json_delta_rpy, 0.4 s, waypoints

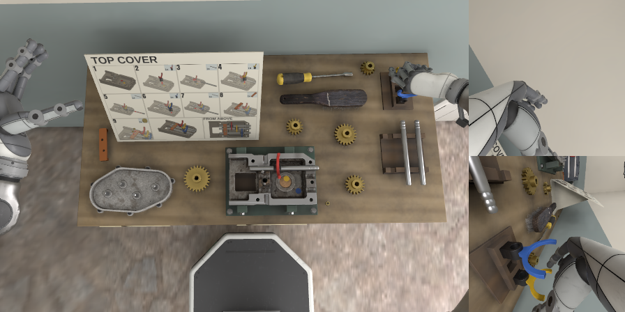R 736 -435 83, 77 0 -64, 0 100 1, 48, tips 11 7 134, 16 95 135, 7 47 80, -11 44 71. L 549 347 510, 60 -80 9, -80 -60 3, 104, tips 9 10 133, 25 -112 135, 7 -113 135, -11 -113 131. Base. Camera 318 53 1051, 18 1 -98, -1 -100 -1

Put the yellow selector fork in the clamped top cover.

{"right": {"position": {"x": -0.5, "y": 0.3, "z": -1.0}, "rotation": {"roll": -0.1, "pitch": 0.0, "yaw": -0.1}, "grip": 0.42, "thumb": {"thumb_x": 1.0, "thumb_y": 3.0, "thumb_z": 0.0}, "index": {"index_x": 0.0, "index_y": -5.0, "index_z": 0.0}, "middle": {"middle_x": -0.1, "middle_y": 0.0, "middle_z": -0.4}, "ring": {"ring_x": 0.0, "ring_y": 0.3, "ring_z": -0.4}}, "left": {"position": {"x": -0.2, "y": 0.0, "z": 0.0}, "rotation": {"roll": 0.0, "pitch": -0.1, "yaw": 0.0}}}
